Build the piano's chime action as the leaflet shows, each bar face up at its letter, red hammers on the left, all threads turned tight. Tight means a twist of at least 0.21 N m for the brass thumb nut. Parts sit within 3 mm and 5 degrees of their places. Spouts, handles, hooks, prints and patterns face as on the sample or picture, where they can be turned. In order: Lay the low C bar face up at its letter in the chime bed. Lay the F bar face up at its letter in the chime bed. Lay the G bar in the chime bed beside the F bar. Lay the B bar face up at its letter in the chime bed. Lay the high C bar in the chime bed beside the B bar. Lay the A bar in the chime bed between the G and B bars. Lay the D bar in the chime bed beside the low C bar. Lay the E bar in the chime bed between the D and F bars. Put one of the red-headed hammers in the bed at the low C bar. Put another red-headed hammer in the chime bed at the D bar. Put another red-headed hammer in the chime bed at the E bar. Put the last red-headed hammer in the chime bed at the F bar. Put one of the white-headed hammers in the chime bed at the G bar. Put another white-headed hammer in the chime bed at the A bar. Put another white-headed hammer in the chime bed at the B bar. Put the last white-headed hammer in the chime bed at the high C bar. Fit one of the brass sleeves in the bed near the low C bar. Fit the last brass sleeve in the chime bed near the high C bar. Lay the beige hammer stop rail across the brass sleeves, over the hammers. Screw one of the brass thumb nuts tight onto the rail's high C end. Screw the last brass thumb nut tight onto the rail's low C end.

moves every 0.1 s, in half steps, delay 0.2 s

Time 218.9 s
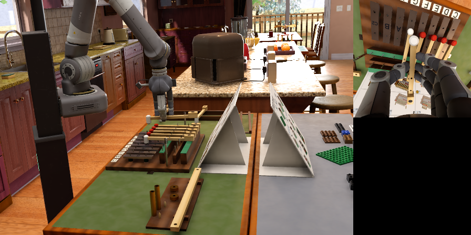C516 R480613660503600507505493600010t500483676i530516678m500516678r470516678e416469675

R482540462499514502500
R489536475498508499500
R494528490
R497516496
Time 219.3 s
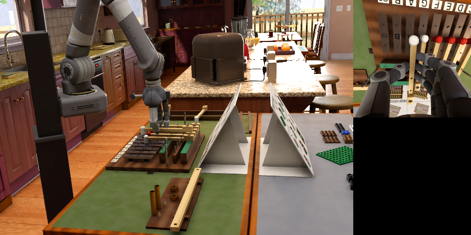C516 R475622648503600507519493598010t500483676i530516678m500516678r470516678e421472669

R500508500
hold
hold
hold
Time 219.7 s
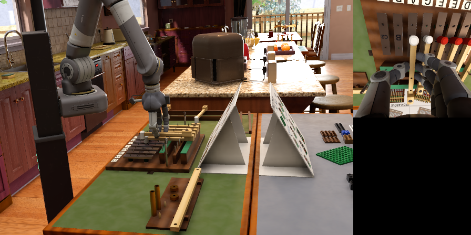C516 R475626647504600506520493598010t500483676i530516678m500516678r470516678e424474666

hold
R500506500498502499500
R499514502497504498500
R501518503
R502520501
R500522500
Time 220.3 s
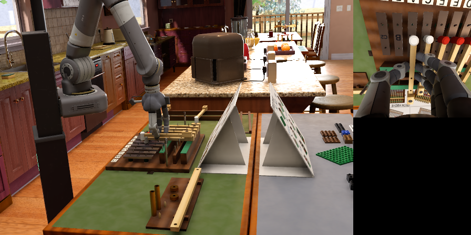C516 R475627648504600505521494598010t500483676i530516678m500516678r470516678e425474667

R500520500
R499516502
R500510500
hold
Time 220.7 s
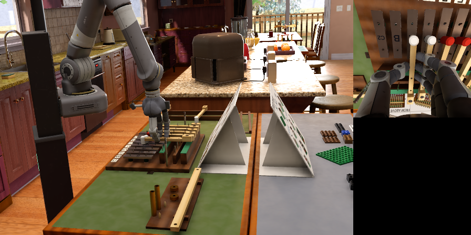C516 R475632648504600505521494598010t500483676i530516678m500516678r470516678e429476664

hold
R500500500
hold
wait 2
Rt500503499i500499500m500498500r500498500
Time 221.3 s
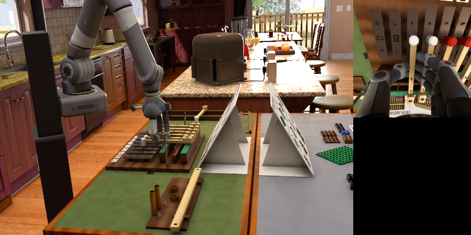C516 R475634648504600505521494598010t500483676i530516678m500516678r470516678e430477664

Rt500499500i500499500m500499500r500499500
Rt500498500i500502500m500501500r500502500
Rt500497500i500503500m500503500r500503500
Rt500497500i500504500m500504500r500504500
Ri500502500r500502500
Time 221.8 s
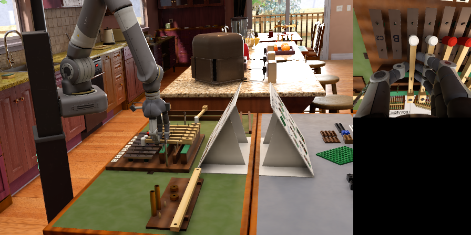C516 R475634648504600505521494598012t500481677i530517678m500517679r470517678e430477664

Rt500498500m500501500
hold
Rt500499499
R500498500t500500499
R500490500
R499480502
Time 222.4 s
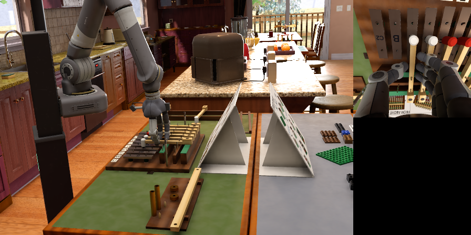C516 R475634648505600505521494598019t500478677i530520678m500520679r470520678e430477664

R495464513500494500500
R492444535500486500500
R487444564499478502500
R482462589497470501500
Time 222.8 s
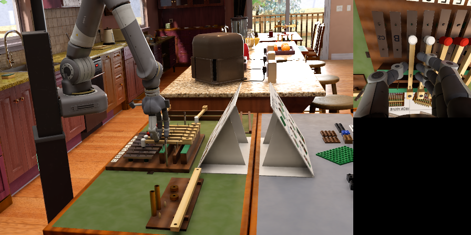C516 R474629649505600505519494598019t500478676i530520678m500520679r470520678e426474666

R483478603497466501500
R485488608499464502500
R486494609499464502500
R488496610501466503500
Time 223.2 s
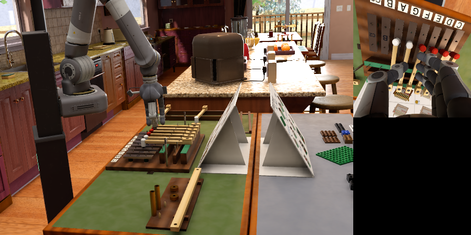C516 R471620666504600504499496600019t500478676i530520678m500520679r470520678e415469677

R491498610502468501500
R489500609502468501500
R488502610499468502500
R490504611499468502500
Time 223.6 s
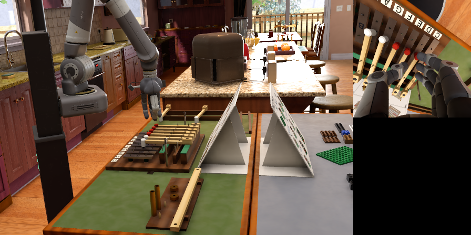C516 R469619691502600503473497596019t500478676i530520678m500520679r470520678e412468684

R490504611502468501500
R491504610503468502500
R491504610502466501500
R494506612502466501500
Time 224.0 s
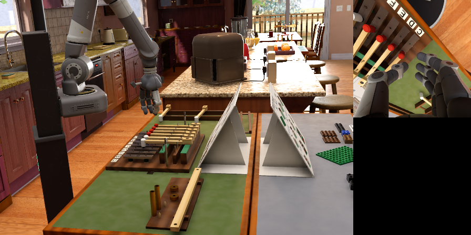C516 R466619715500600502450498587019t500478676i530520678m500520679r470520678e415469690

R497508611501466503500
R500508610501464503500
R504510608502464501500
R508512608502464501500
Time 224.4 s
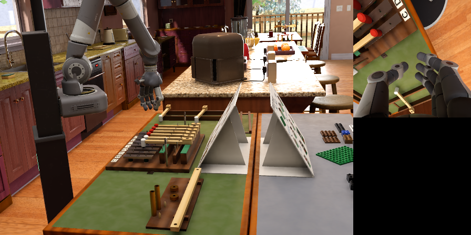C516 R465621739498600502429497571019t500478676i530520678m500520679r470520678e424472697

R514512606503462502500
R520514603503462502500
R523516598502464501500
R525520594502464501500
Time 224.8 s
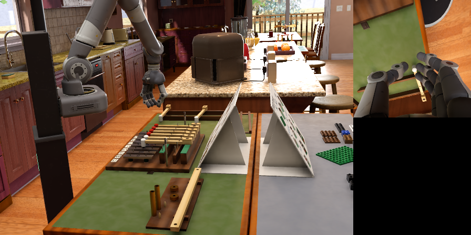C516 R466623763496600501412496548019t500478676i530520678m500520679r470520678e435479707

R527524582502468501500
R524526564502476501500
R518524542503484499500
R509520521503492499500
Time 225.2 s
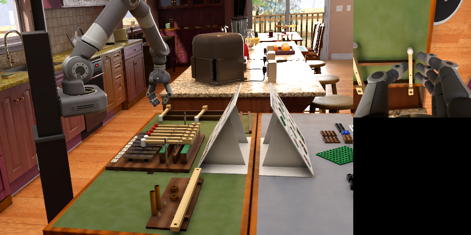C516 R472628784494600500403494523019t500478676i530520678m500520679r470520678e447490718

R503514506
hold
hold
hold
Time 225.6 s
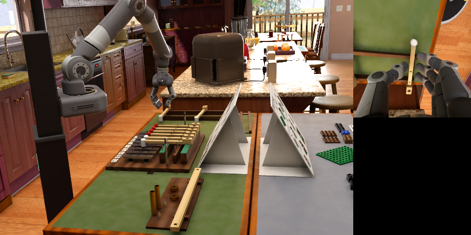C516 R474632790494600501401494515019t500478676i530520678m500520679r470520678e451496722

hold
hold
R499510506500502500500
R498522512500506500500
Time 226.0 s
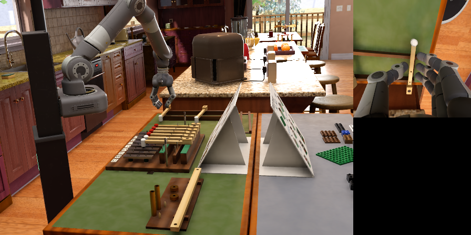C516 R474632790494600501401494515019t500478676i530520678m500520679r470520678e451496722

R497534517500508500500
R498540515500506500500
R498536508
R499530502
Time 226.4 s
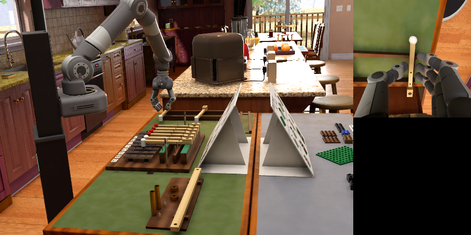C516 R474638793494600501402494519019t500478676i530520678m500520679r470520678e452499725

R500522500
R500516500
hold
hold
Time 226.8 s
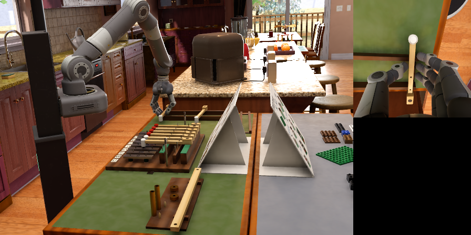C516 R474644793494600501402494520019t500478676i530520678m500520679r470520678e454503728

hold
Rt500505500i500495500m500494500r500494500
hold
Rt500505500i500495500m500494500r500494500
Rt500500499i500495500r500494499
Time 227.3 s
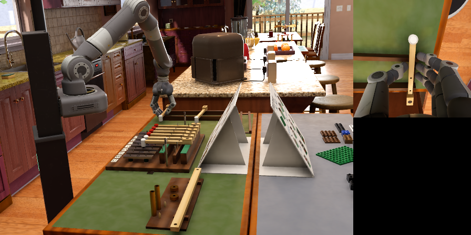C516 R473644793494600501402494520017t500479676i530519678m500519679r470519678e454504729

Rt500502499i500499500m500498499r500498499
Rt500506498i500499499m500497499r500498499
R500498500m500498499
R500492500i500498499
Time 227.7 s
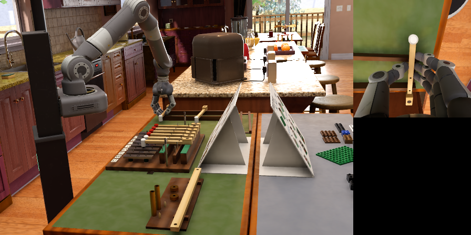C516 R473644793494600501402494520011t500480676i530515678m500515679r470514678e454504729

R500480500m500497499
R500470500
R501468498
R501474498
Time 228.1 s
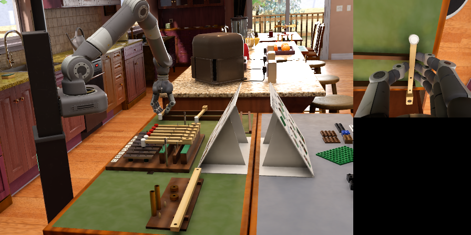C516 R473641793494600501402494520010t500481676i530516678m500515679r470515679e453501727

R500484500
hold
hold
hold
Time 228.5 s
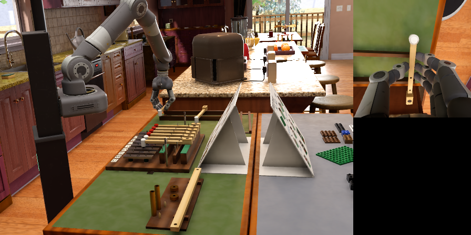C516 R473637793494600501402494520010t500481676i530516678m500515679r470515679e452499726

R500488496500502500500
R495474488500504500500
R486460467500512500500e468458475
R477452443501520498500e455442461
R473452423499526497500
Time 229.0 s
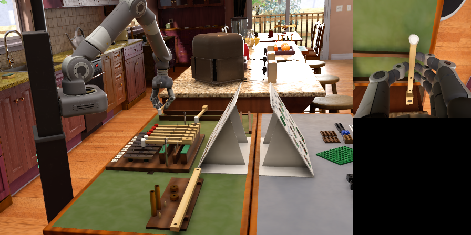C516 R473633791494600501403494522010t500481676i530516678m500515679r470515679e448495723

R471458408498530499500
R474464403500532500500
R476468399500532500500
R483472396498532499500
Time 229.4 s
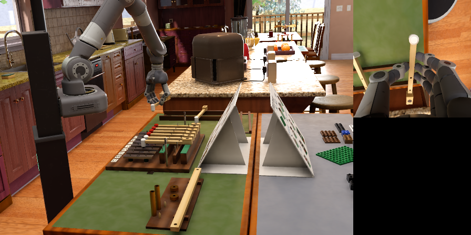C516 R468624776496600502408495539010t500481676i530516678m500515679r470515679e440484714

R487476396497532501500
R493480395499532502500
R498482393500530500500
R501484393500530500500
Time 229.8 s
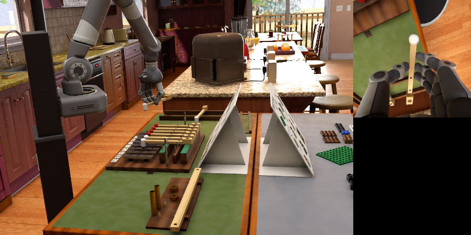C516 R463618754497600503421496561010t500482676i530516678m500515679r470515679e426474701

R504486395500530500500
R507488394498528499500
R508490392498528499500
R510492393500528500500
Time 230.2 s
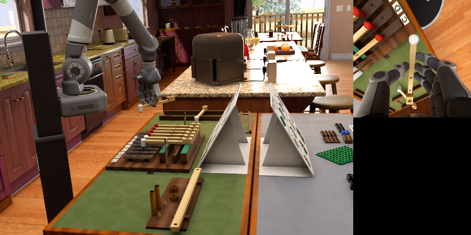C516 R464614728499600505439495579010t500482676i530516678m500515679r470515679e411468691

R510494393500526500500
R510494393499526502500
R510494393499526502500
R510496393498526499500
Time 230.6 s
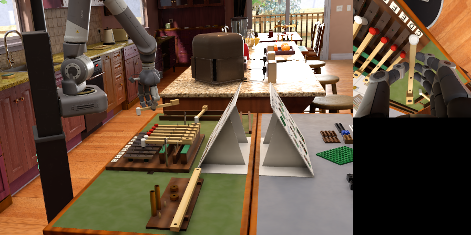C516 R465613707500600506454495589010t500482676i530516678m500515679r470515679e406466687

R508498392498526499500
R508502392498528499500
R510504393500528500500
R511506391500528500500
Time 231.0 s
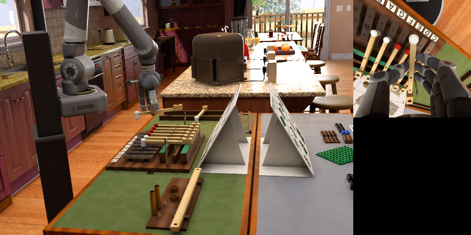C516 R467612680501600506476494597010t500482676i530516678m500515679r470515679e405466682

R510510393500528500500
R512516397500530500500
R516522403500530500500
R517528418500526500500
